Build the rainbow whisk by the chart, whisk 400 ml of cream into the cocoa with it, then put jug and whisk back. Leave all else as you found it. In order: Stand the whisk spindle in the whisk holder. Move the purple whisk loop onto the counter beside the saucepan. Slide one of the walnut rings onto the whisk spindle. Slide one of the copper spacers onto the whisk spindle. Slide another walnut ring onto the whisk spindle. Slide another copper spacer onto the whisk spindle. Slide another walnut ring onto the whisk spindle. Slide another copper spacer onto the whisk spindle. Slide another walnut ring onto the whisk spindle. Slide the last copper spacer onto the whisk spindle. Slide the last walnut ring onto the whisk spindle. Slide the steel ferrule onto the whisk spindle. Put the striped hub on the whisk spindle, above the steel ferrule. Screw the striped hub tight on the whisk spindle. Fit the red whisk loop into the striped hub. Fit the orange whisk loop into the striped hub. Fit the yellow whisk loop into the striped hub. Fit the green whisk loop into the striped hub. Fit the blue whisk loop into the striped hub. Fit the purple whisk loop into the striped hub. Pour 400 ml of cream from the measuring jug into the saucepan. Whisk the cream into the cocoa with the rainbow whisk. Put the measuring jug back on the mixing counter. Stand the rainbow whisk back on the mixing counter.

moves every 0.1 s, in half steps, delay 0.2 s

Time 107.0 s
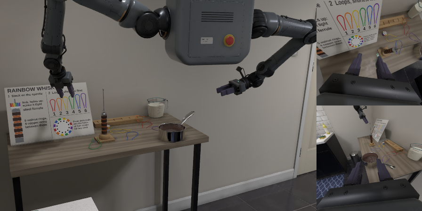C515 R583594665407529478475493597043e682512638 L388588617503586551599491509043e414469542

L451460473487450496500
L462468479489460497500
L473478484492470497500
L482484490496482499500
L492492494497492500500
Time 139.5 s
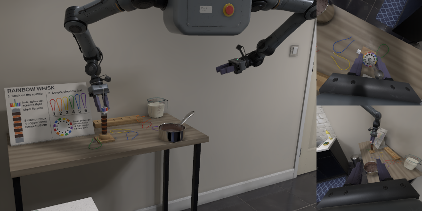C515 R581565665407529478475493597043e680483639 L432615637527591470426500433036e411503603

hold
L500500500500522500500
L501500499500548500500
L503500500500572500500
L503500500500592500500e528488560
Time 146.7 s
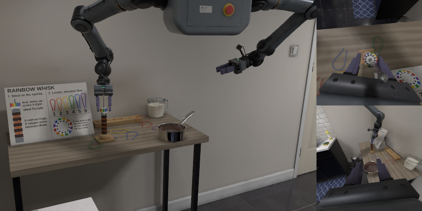C515 R581565665407529478475493597043e680483639 L432615638514591462406500465048e414503608

L500500500500484500460
hold
hold
L500500500500500500464
hold
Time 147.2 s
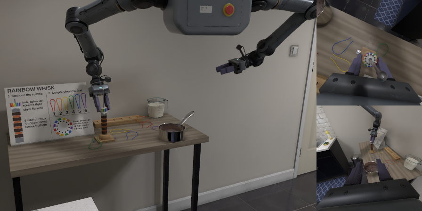C515 R581565665407529478475493597043e680483639 L432615637526591468423500436035e411504604

hold
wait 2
L500500500500522500500e506492520
L500500500500548500500
L501500501500572500500
L501500501500592500500
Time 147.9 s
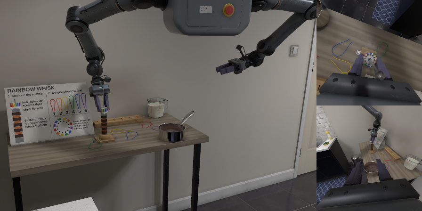C515 R581565665407529478475493597043e680483639 L432615637520591465413500451035e413503607

L503500500500600500500
L503500500501600499500e520482537
L500500500501600499500
L501500501501600499500
L503500500500600500500
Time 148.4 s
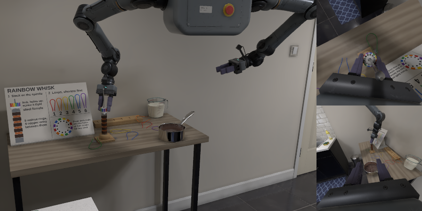C515 R581565665407529478475493597043e680483639 L432615637484591463409500540035e419499619

L503500500500600500500
L503500500500598497500e483496480
L501500499500598497500e469506455
L503502500500598497500e458514429
L503502500500594497500e452504418
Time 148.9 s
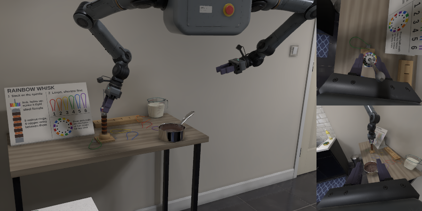C515 R581565665407529478475493597043e680483639 L432615637459591492481500598035e417498616

L501500499500586497500e454492414
L501500499500578497500
L501500499500574497500
L503500500499574499500
L503500500499574499500
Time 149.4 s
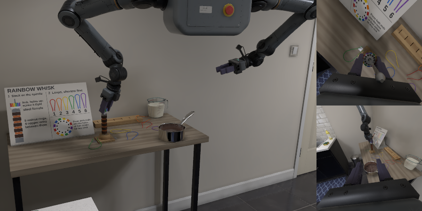C515 R581565665407529478475493597043e680483639 L432615637467591524558500581035e406495596

L501502499500574497500e481478438
L501502499500578497500e482496414
L501502499500582497500e488504408
L501502499499590499500e493504419
L501502499499596499500e497502441
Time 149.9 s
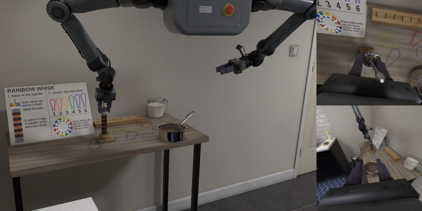C515 R581565665407529478475493597043e680483639 L432615637491591540598500522035e401491577

L501502499500600497500e500504463
L501500499501602499500
L501502499500602500500
L501502501500600500500
L501502499500600500500
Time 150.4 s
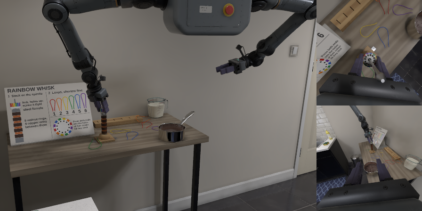C515 R581565665407529478475493597043e680483639 L432615637527591530574500433035e400491572

L501502499500600500500
L500502500500588500500
L501502501500568500500e515490578
L501502501500544500513e514482562
L500500500500520500500
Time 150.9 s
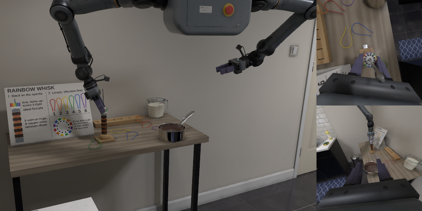C515 R581565665407529478475493597043e680483639 L432615637541591500499500400035e403490591

hold
hold
hold
hold
hold
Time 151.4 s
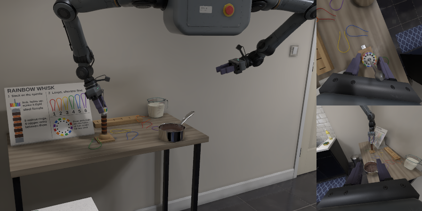C515 R581565665407529478475493597043e680483639 L432615637541591496490500401048e404489595

hold
L500500500500478500500
L500500500500454500500
L500502497500430500500
L501502499500410500500
L501500499500402500500
L500498500500402500500
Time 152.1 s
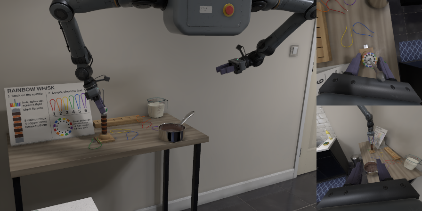C515 R581565665407529478475493597043e680483639 L432615637539591512531500405048e401491581

L500498500501402501500
L500500500501402501500
L501500499500402500500
L503500500500402500500
L501500501500402500500
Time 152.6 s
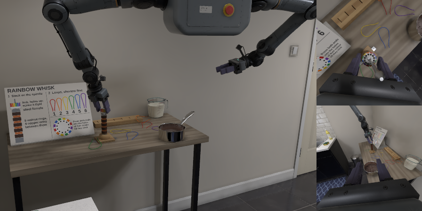C515 R581565665407529478475493597043e680483639 L432615637512592538595500469048e401492568

L501500501500402500500
L501500501501408501500e508526545
L501500501501416501500
L499500501500420500500
L500502500499424501500
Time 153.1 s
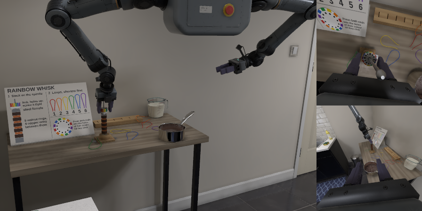C515 R581565665407529478475493597043e680483639 L432615637478591534582499557048e403499576

L500502500499426501500e528546565
L499500501497426500500
L497500503497422500500
L500502500497414500500e541538572
L501502499497408500500e536508588
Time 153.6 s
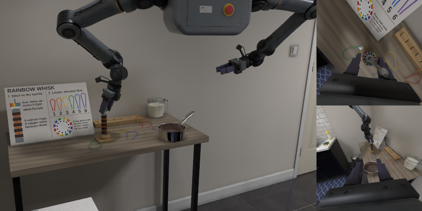C515 R581565665407529478475493597043e680483639 L432615637461592511524499597048e410511591

L497498500497404500500e529478592
L496498501496400501500e525466582
L497498500496400499500e521460569
L499498499497400500500e514456554
L496496499497400500500e507464535
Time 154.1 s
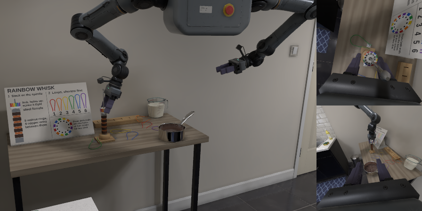C515 R581565665407529478475493597043e680483639 L433616637468592476439499579048e417507612

L497498500499402499500e497478508
L499498501500402500500e490486493
L497498500500408500500
L497500500499426499500
L499500499499450499460e489504480
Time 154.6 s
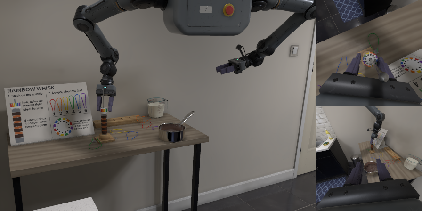C515 R581565665407529478475493597043e680483639 L432615638501592460400500497048e416501614

L501500501500476500460
L500500500500494500460
hold
L500500500500500500460
L500500500500500500490
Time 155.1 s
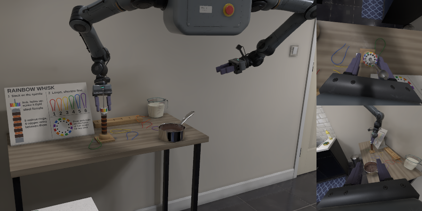C515 R581565665407529478475493597043e680483639 L432615637514591461406500465038e415502611

L500500500500500500490
L500500500500500500490
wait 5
L500500500503522500500
L500500500503548500500
L501500501500572500500
L503500503500590500500e521486538
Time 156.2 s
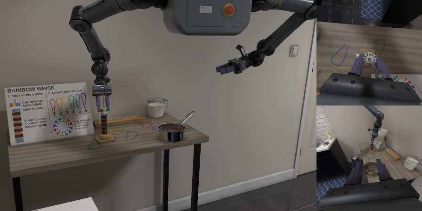C515 R581565665407529478475493597043e680483639 L432615637510591461403501477035e416501613

L503500500500596500500
L503500500500598500500
L501500499500598500500e508480520
L501500499499598499500
L501500499499598499500e487498484
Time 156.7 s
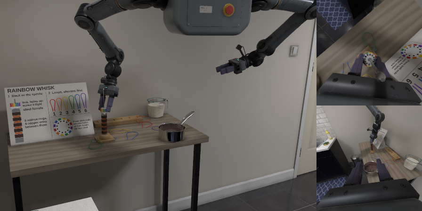C515 R581565665407529478475493597043e680483639 L432615637475591468420499560035e420497621

L501500499499598499500e472514457
L501500499500598497500e462512439
L501500499499596499500e457508425
L500500500500586500500e457502416
L500500500500578500500
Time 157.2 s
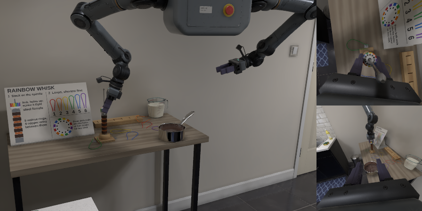C515 R581565665407529478475493597043e680483639 L432615637460591501502500600035e413499609

L499500499499574499500
L500500500499572499500
L500500500500570500500
L501500499500568500500e479480442
L500500500499570499500e481494421
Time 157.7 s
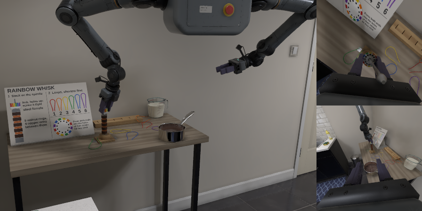C515 R581565665407529478475493597043e680483639 L432615637470591528569500573035e404492593

L500500500499576499500e483498412
L500500500501584499500e491502417
L501500499501594499500e495502426
L501500499501584499500e499504448
L501500499503560500500
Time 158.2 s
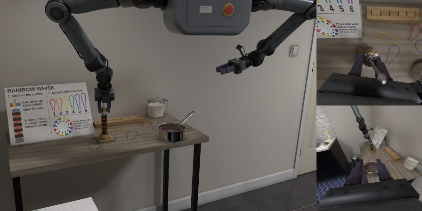C515 R581565665407529478475493597043e680483639 L432615637497592540600500509035e400491572

L501500499501542501500e500500489
L500500500500536500500
L500500500500536500500
L500500500500536500500
L501500499501536501500
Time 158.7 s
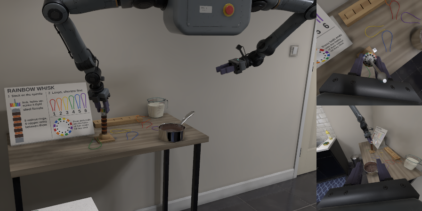C515 R581565665407529478475493597043e680483639 L432615637516591537592499462035e400491569

L501500499501538501500
L500500500500538500500
L500500500500538500500
L500500497500538500500
L499500496500536500500
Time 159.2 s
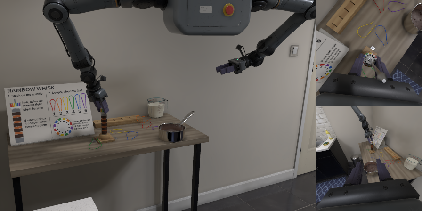C515 R581565665407529478475493597043e680483639 L432615637527591531576500435036e400491572

L499500499500536500500
L501500501500536500500
L504500501500534500500
L504500501500534500500
L504500501500534500500
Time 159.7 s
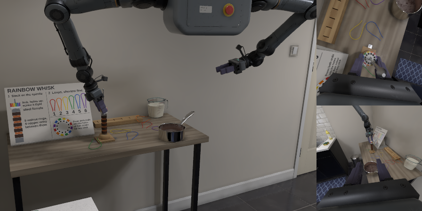C515 R581565665407529478475493597043e680483639 L431615637535591521550500414036e401491577

L504500501500536500500
L504500501500530500500
L503500500500518500500
hold
hold
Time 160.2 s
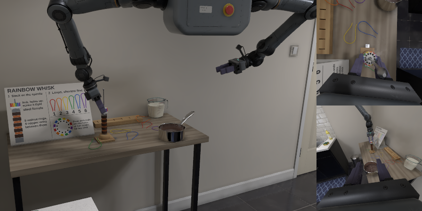C515 R581565665407529478475493597043e680483639 L431615637539591511528500404035e401491583

L504500501500516500500
L504500501500526500500
L503500500501528499500e504494530
L503500500501526499500
L500500500500526500500
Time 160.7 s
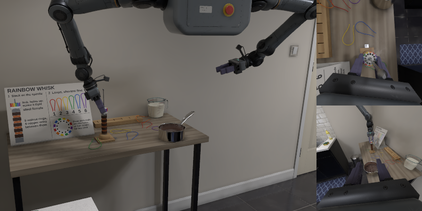C515 R581565665407529478475493597043e680483639 L431615637540591507517500401036e402491587

L500500500500526500500
hold
L500500500500508500500
hold
hold
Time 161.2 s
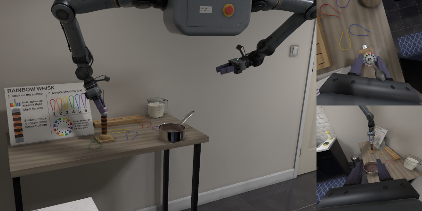C515 R581565665407529478475493597043e680483639 L431615637541591500500500400036e403490591

L500500500500502500516
hold
hold
hold
L494498500
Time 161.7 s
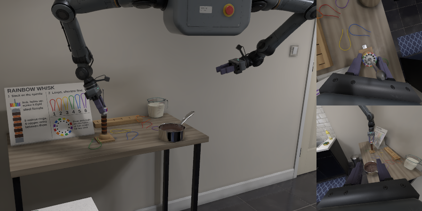C515 R581565665407529478475493597043e680483639 L432615637541591500499500400052e403490591

L463486500
L436472507500498500500
L446468539500484500500
L478474578500470500500
L514482605501462499500
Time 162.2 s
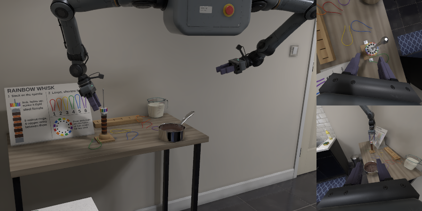C515 R581565665407529478475493597043e680483639 L421610641541591502504500400052e403488591

L538490615501458499500
L552492615503456500500e517516543
L560492612504454499500e518514538
L569492601504450499500
L583492590503448500500
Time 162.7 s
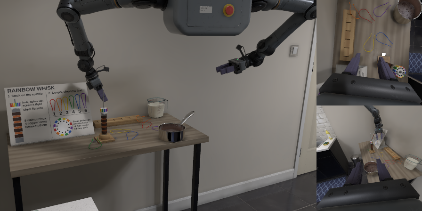C515 R581565665407529478475493597043e680483639 L432607671538590520543502410052e407492601

L597492573503450500500
L606492559504452501500
L610492540504452501500
L616492529504454499500
L612492522504456499500
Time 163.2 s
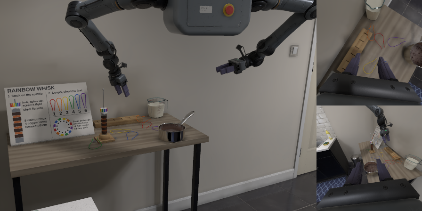C515 R581565665407529478475493597043e680483639 L459605690524590537580504440052e413499610

L605492517503460500500e544526550
L581494513501468501500
L552496510501480501500
L524498504500490500500
L507500501
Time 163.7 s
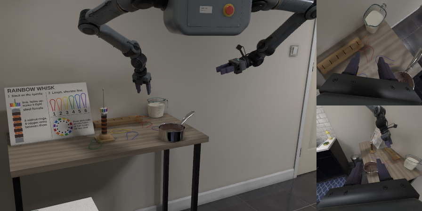C515 R581565665407529478475493597043e680483639 L483603694510589545595505469052e423506621

hold
hold
B500499501
B502493507
B505482520
B510470535
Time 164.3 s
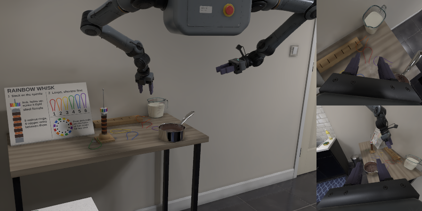C515 R581565665407529478475493597043e680483640 L484603694510589545596504471052e424506621

B514459547
B517451557
B519446564
B520443567
B520442567
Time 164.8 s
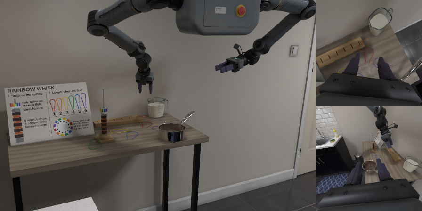C515 R583565683412529463459493591043e685483680 L483603696502589546599504487052e438506612

B519445565
B518451559
B515459549
B511468538
B506479525
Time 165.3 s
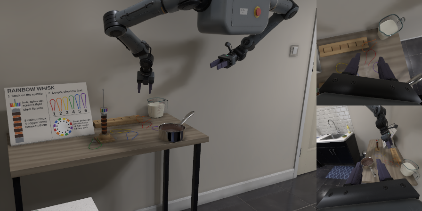C515 R581565710424529442438493578043e681483729 L480603698491589545599504512052e456506606

B502491510
hold
hold
hold
hold
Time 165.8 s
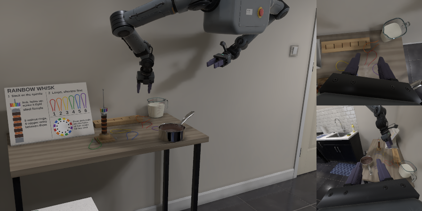C515 R579565716427529438434493574043e679483738 L479603698488589544598504518052e459506605

hold
hold
R500502500 L500502500
R500514500e500514500 L500514500e500514500
R500528500e500530500 L500530500e500530500
R501542499e500540500 L501542499e500540500
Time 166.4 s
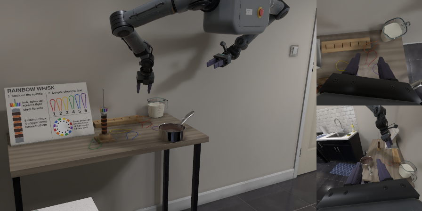C515 R579567716427529438434493574043e678484738 L479604698488589545598504518052e460507605

R500550500e496546504 L500550500e501546501
R500552500e494548503 L500552500e501548501
R499546501e499546501 L500546500e500546500
R500544500e500544500 L500542500e500544500
R500544500e500544500 L500544500e500544500
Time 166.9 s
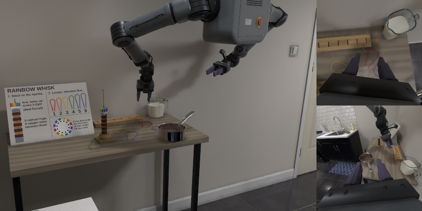C515 R579580716427529438434493574043e678496739 L480618698488589544598504518052e460520606

R500542500e501542499 L500542500e500542500
R500540500e501540499 L500540500e500540500
R500532500e504536496 L500532500e499536499
R499520501e507528496 L500520500e497528497
hold
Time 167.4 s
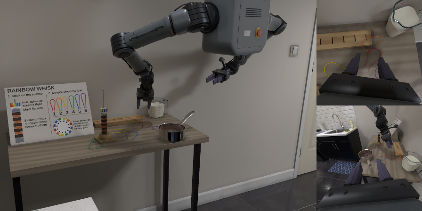C515 R579591716427529438434493574043e678508739 L480629698488589544598504518052e460531605

R500500500
hold
hold
hold
R500500500 L497532497500500500478
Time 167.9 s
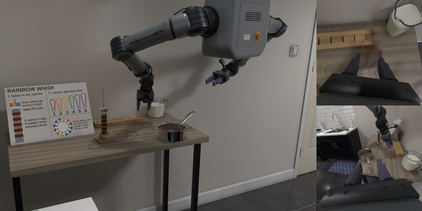C515 R579592716427529438434493574043e679509738 L480629698488589545598504518052e460533605

L496560496
L499560493
L499544496
L497524497
hold
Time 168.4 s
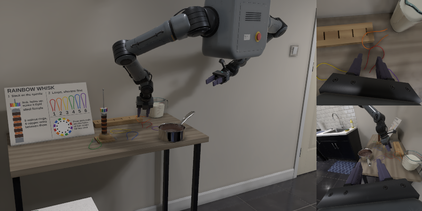C515 R579592716427529438434493574043e679509738 L479641697488589544598504518030e462538606

hold
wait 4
L497500500
hold
hold
hold
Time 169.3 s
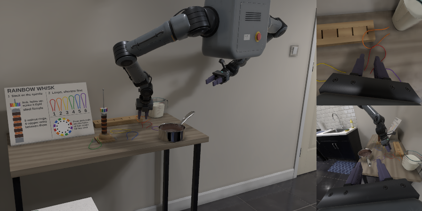C515 R579592716427529438434493574043e679509738 L478642697488589545598504518030e462539606

L501520504503498508488
L501536510504498516500
L503538508503500511500
L499530507503500506500
L494524506
L499522504
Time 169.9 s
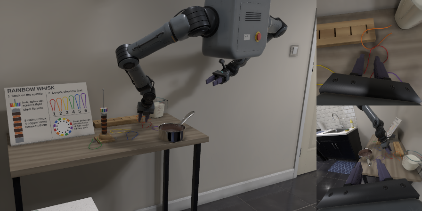C515 R579592716427529438434493574043e679509738 L479649699481587546598512518018e466543609

L500514503
hold
L500500500
L500500500500500500482
hold
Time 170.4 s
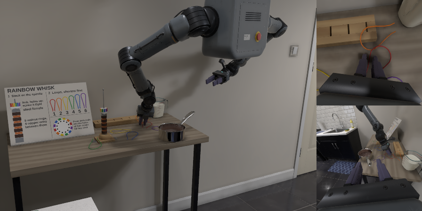C515 R579592716427529438434493574043e679509738 L478653700480586547597512519018e467545610

hold
hold
hold
hold
hold
hold
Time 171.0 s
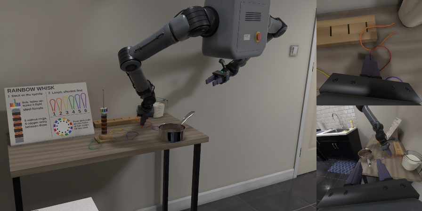C515 R579592716427529438434493574043e679509738 L478653700480586547597512519001e467545610

L501466496
L501436487
L486442455499506499500
L475468421496512496500
L468492394496514496500
L464506387497514494500e476462405
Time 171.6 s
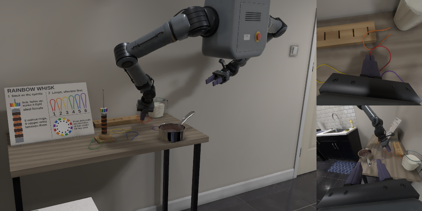C515 R579592717427529438434493574043e679509738 L476642693482587547598511516001e460537599

L464512384497514494500
L464510384497516494500
L464512381496516493500
L462510382496516493500
L464510384497516494500
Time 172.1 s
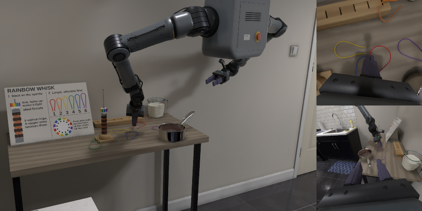C515 R579592716427529438434493574043e679509738 L466643661493589546600507501001e457528573

L462512385497514494500
L465512391496514496500
L469512407496512496500
L481518438497508497500
L490524467499504499500
